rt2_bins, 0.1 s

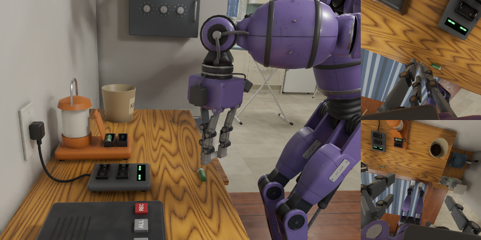R 574 8 454, 1 0 -100, 0 -100 0, 128. L 498 445 107, 0 0 -100, 60 -80 0, 12. Camera 644 1056 386, -12 -94 -32, -99 11 5

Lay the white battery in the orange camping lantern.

0 128 128 133 128 128 128 0 128 128 128 128 128 128 255
